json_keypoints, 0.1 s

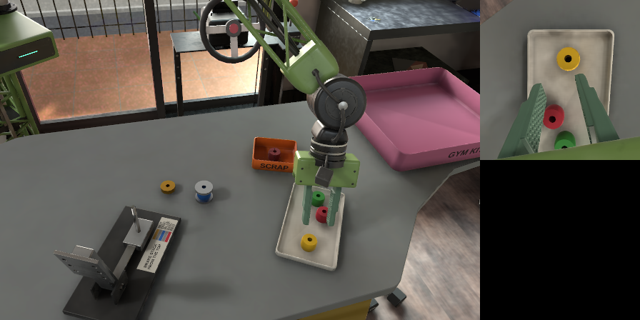R 1085 227 39, 25 -30 -92, -78 -63 0, 37. Base. Camera 1238 -236 613, -45 59 -67, 76 64 5
{"arm": {"points": [1055.3, 263.8, 149.6, 1107.0, 245.4, 39.1, 1062.4, 209.6, 39.0]}, "base": [0.0, 0.0, 0.000]}

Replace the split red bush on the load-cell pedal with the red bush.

{"arm": {"points": [1053.0, 282.5, 153.6, 1104.6, 264.0, 43.1, 1060.4, 228.5, 43.0]}}
